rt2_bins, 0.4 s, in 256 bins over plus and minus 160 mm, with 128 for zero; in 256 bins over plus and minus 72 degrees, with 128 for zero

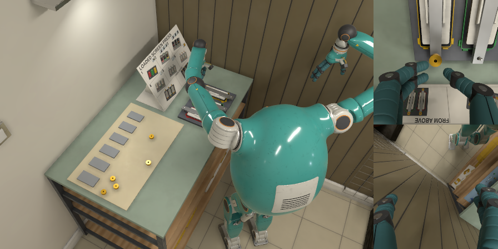R 267 -350 1153, 0 0 -100, 0 100 0, 126, tips 0 -75 146, 12 74 147, -12 74 147. L 641 171 892, 0 0 -100, -72 70 0, 24, tips 0 21 146, 12 -20 146, -12 -20 147. Base. Camera -711 571 2262, 60 -15 -79, -23 -97 0

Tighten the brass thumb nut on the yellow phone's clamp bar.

0 128 128 128 128 128 128 0 128 128 128 128 128 128 128 128 128 127 127 126 128 128 130 190 128 128 128 128 128 128 128 128 128 128 128 128
